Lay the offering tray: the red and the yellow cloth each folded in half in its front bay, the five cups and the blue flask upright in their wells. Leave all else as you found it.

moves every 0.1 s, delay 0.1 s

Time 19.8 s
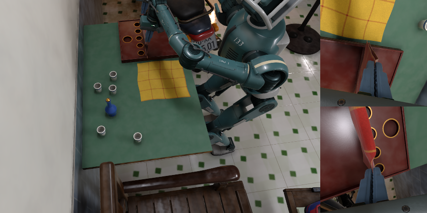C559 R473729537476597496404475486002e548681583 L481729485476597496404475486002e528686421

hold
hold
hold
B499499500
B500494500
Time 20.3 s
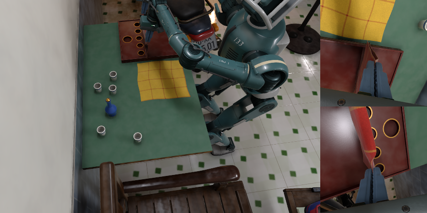C559 R474729537476597496404475486002e548681583 L481729485476597496404475486002e528686421

B500486501
B501478502
B501474502
B501475501
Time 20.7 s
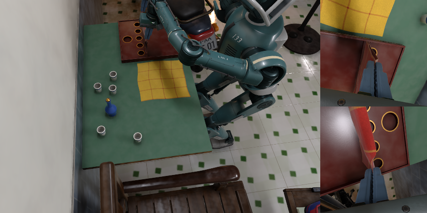C559 R472729545476597496404475486002e546681591 L480729493476597496404475486002e527686429

B500480501
R500499499 B500489501
R500499499
hold
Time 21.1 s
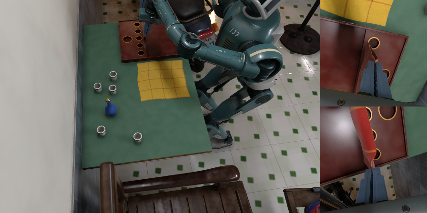C559 R471729550476597496404475485002e545681597 L479729499476597496404475485002e526686434

hold
hold
hold
hold
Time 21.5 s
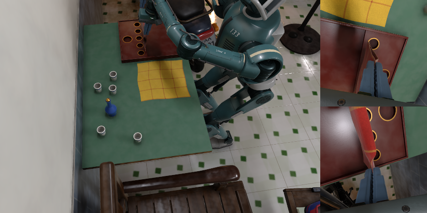C559 R471729550476597496404475485002e545681596 L479729498476597496404475485002e526686434

hold
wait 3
R501501500 L501501500
R504503501 L503503501
R510509502500500502500 L509508502500500502500
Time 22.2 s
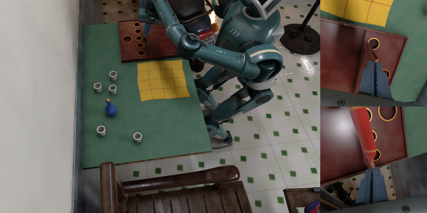C559 R471729550476597496404475485002e546681597 L479729498476597496404475485002e526686434

R515514503500500503500 L515514503500500503500
R521519504499500503500 L521519504499500503500
R524522505499500503500 L524522504499500504500
R526525505499500504500 L526524505499500504500
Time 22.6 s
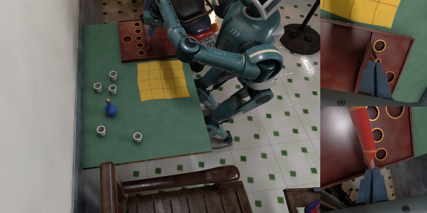C559 R478735551472596495405471486002e554688602 L486736499472596495405471486002e525689430

R527524505500500504500 L525523505500500504500
R527524505500500504500 L525523505500500504500
R526524505499500503500 L525523505499500504500
R526524504499500503500 L526524506499500503500e500507504
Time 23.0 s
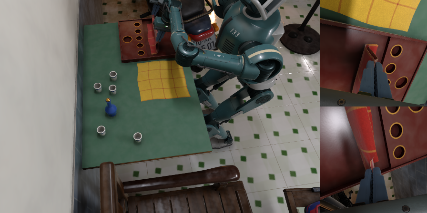C559 R490746553466594495407465486002e566699607 L498746501466594495407465486002e524693430

R526524505499501504500 L526524506499500504500e501504507
R526524505500501504500 L526523505499500504500e501507507
R526524505500500504500 L525523505499501504500e501511508
R523520504500500503500 L522520505500501503500e501509508
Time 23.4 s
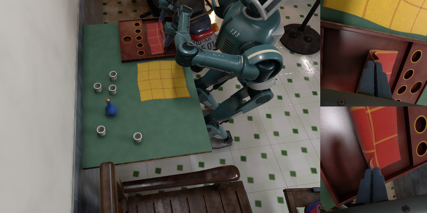C559 R501756556461592494409460487002e581708609 L509756504460592494409460487002e525696433

R519517503499500503500 L518517504500500503500
R512511503 L512511503
R506506501 L506505501
L502501500500500500500
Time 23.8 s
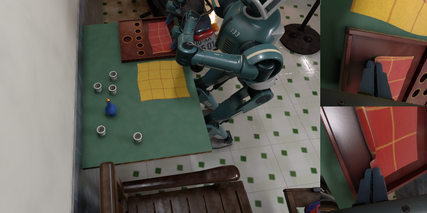C559 R508762557457590493411457487002e590711608 L516762505457590494411457487002e525699436

hold
hold
R500500501
hold
R500500500500500500514 L499500500500500500514
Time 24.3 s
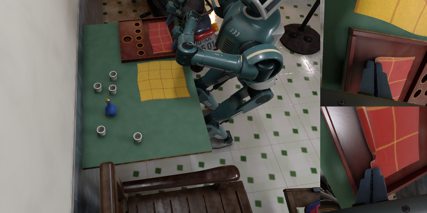C559 R508762557457590493411457487002e590712608 L516763505457590494411457487002e525699436

hold
hold
hold
hold
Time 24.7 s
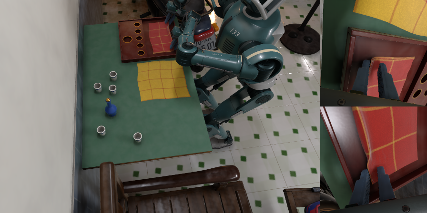C559 R508762557457590493411456487015e590711608 L516763505457590494411457487016e525699436

hold
R503500500 L501499500
R503498500500500497500 L502496501500500498500
R504491500501500494500 L504489500501500494500
R505484499502500491520 L506484498502500491520
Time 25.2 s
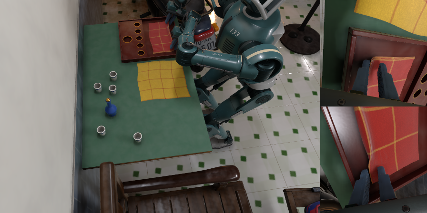C559 R509761557459591494410459487016e589711608 L516761505460591494410459487016e525698435

R505481492502500489500 L506482490502500489500
R503483483502500489500 L503484480501500489500
R499488471501500491500 L498489467501500491500
R495494462501500494500 L495494458501500494500
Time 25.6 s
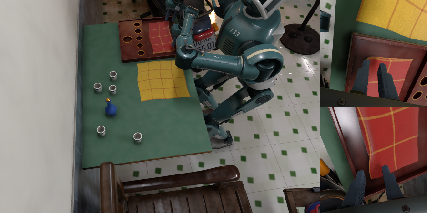C559 R510754552473596496405473486036e574703608 L518754499474596496405473486016e523697424

R492497458501500495500 L494497452501500495500
R492497458501501495500 L493498451500500495500e504497449
R492497457500501496500 L493498451500500495500
R492497456500500496500e449474469 L493497451500501496500
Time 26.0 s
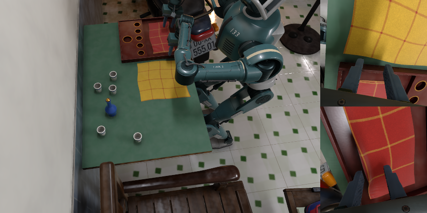C559 R507753534481598498403481487036e549690600 L515753479481598497403481486036e525697402

R492497457500500496500e453476465 L493497452500501496500
R492497457500500496500e458478463 L493498451500500495500
R492498457500500496500e461485460 L493498451500500495500
R492497456501500496500e464488459 L493498451500500495500
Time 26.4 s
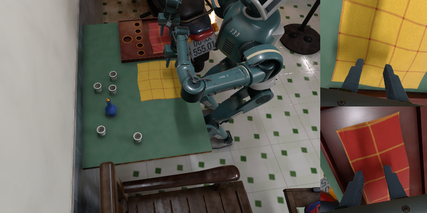C559 R504751515488599498402488487036e530681585 L512752458487599498402487487036e532697382

R492497457501500496500e469490459 L493498451500500495500
R492497457500500496500e473492458 L493497451501500495500
R492498457500500496500 L494497451501500496500
R492497458500500496500 L493497452500500496500
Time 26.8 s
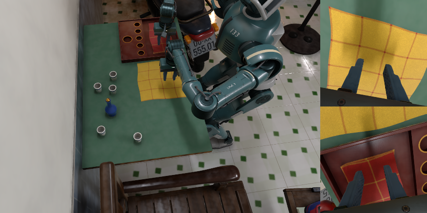C559 R501750497494600500401494487036e518678566 L509750437494600500401494487036e543698366

R494498463500500496500 L494498458500500496500
R495498469500500497500 L495498466500500497500
R496499480 L497499478500500498500
R498499491 L499499489
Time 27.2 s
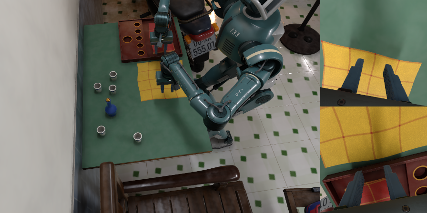C559 R498750481500600500401500487036e512678553 L506749420499600500401499487036e551698359

R499500498
L500500499
hold
hold
hold
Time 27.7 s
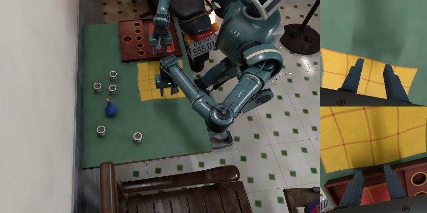C559 R498749480499600500401499487036e512678552 L506749418499600500401499487036e551698358

hold
hold
R499500501
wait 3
R500501500 L500501501
R500504499500500499500 L499504502
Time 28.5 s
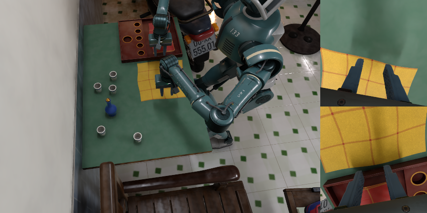C559 R498749480499600500401499487036e512678553 L506749418499600500401499487036e551698358

R501511499 L499511505
R501517498 L499518508
R501523498 L499524511500500499500
R500526498e496510493 L499527513
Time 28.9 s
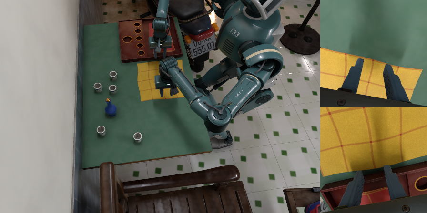C559 R498756480500600500401500487036e511682551 L506756422500600500401500487036e549702360

R501525498 L499526512
R501519498 L499521509
R501513499 L499514506
R500506500 L500507503
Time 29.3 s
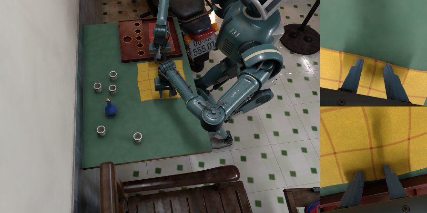C559 R498765479500600500401500487036e510685549 L506766426500600500401500487036e546706363

R500502500 L500502501
Le499497501
hold
hold
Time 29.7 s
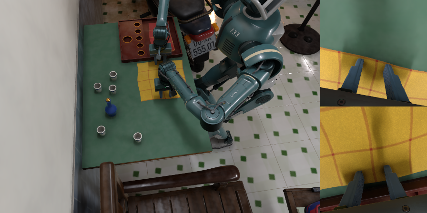C559 R498765479500600500401500487036e510685549 L506766426500600500401500487036e546706363

hold
R500501500 L500501500
R500502500 L500502500
R500503500 L500503500
R500504500 L500504500
hold
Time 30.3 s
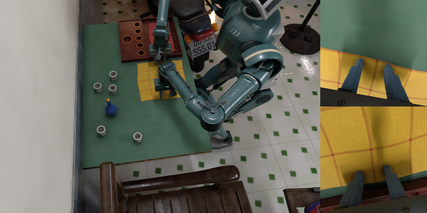C559 R498766479500600500401500487036e509686549 L506766426500600500401500487036e546706363

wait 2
R500503500500500500490 L500504500500500500490
R500503500500500500490 L500503500500500500490
R500503500500500500490 L499503499500500500490
R499503500500500500490 L499503499500500500490
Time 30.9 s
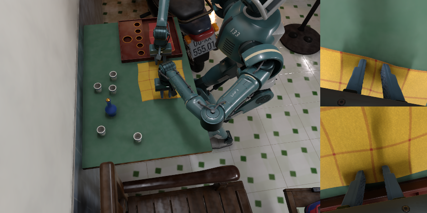C559 R498766479500600500401500487026e509686549 L506766426500600500401500487026e546706363

R499503500500500500490 L499503499499500500490
R500503500500500500491 L500503500499500500491
R500503500500500500492 L500503500500499500494
R499503500500500500495
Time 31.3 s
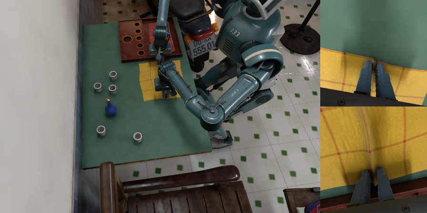C559 R499766479500600500401500487008e509686549 L506766426500600500401500487004e546706363

L500503499500500500495
hold
hold
hold
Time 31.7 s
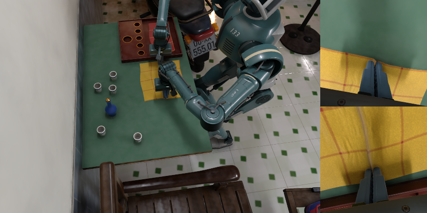C559 R498766479500600500401500487002e509686549 L506766426500600500401500486002e546706363

hold
hold
L499504499
hold
L500503499
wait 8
L499504499
hold
L500503499
R500504500
hold
R500503500
hold
L499504499
hold
L500503499
hold
hold
hold
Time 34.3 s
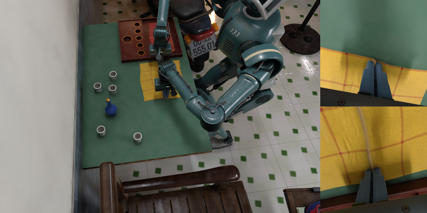C559 R498766479500600500401500487002e509686549 L506766426500600500401500486002e546706363

hold
hold
L500504499
hold
hold
R500504500
L500503499
R500503500
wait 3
L499504499
hold
hold
R500501500 L500501499
R500497500 L500497500
R500485500 L500486500
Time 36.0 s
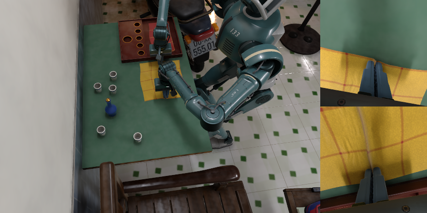C559 R498765479500600500401500487002e510686549 L506766426500600500401500486002e546706363

R500472500 L500472500
R500462500 L500461500
R500456499 L500456501
R500453500 L500453502
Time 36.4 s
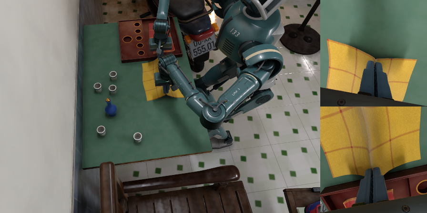C559 R498750479500600500401500487002e512679551 L505751426500600500401500486002e546700363

R499455502 L500454503
R496458509500500501500 L497458510500500501500e493476510
R493462517e512483516 L493463518e488478516
R488470528500500502500 L488470529499500503500
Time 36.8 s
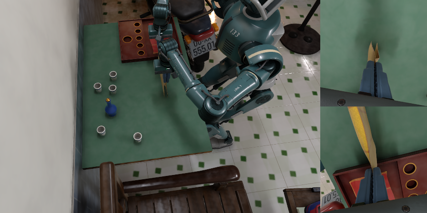C559 R497732483499600500401499487002e516671556 L504732430499600500401499486002e543690367

R484478537499499504500 L484478538499500504500
R482488544499499504500 L482488544500500504500
R482496547500500504500 L481495546500500505500
R480500547500500505500 L480499547500500505500
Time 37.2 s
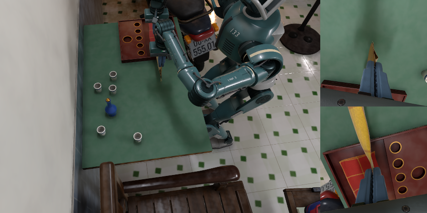C559 R489726500493600499401493486002e523672571 L497726448493600499401493486002e533686383

R480500548500500505500e520508533 L480500548499500505500e483492544
R481500548500500504500e521508530 L480501548499499505500e486492545
R481500547500500504500 L480500547500499506500
R480501547499500505500 L480501547500500505500
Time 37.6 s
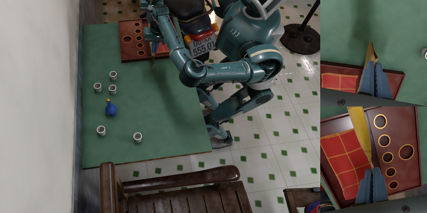C559 R481725521486599498402486486002e531676584 L488726469486599497402486486002e526683403

R480501548499500505500 L480501548500500505500
R481503547500500505500 L481503547500500505500
R481505545500500504500 L481505545499500506500
R483508540500500504500 L483507540499500505500
